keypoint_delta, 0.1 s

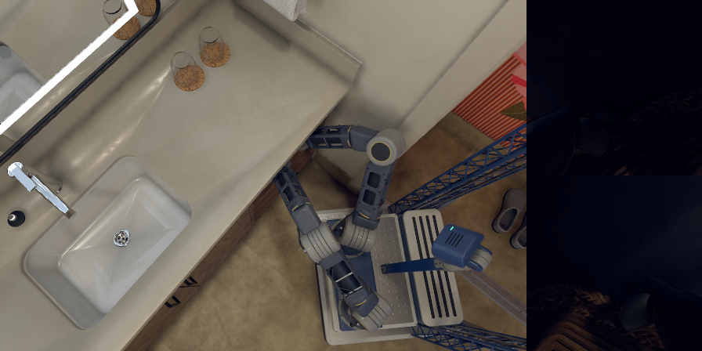R 100 1401 683, -53 72 45, 65 0 76, 6, tips 12 30 104, 17 49 105, 3 49 105, -11 48 103. L -100 1401 391, -39 86 33, 65 0 76, 6, tips 13 -30 104, 17 -49 105, 4 -49 105, -11 -48 102. Camera 1934, 0 96 28, 100 0 0

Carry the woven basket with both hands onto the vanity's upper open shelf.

R500502500505501503497501494t503530484i500483492m500489494r501494498 L500502500497500496505500505t503470484i499519491m500510495r501507497
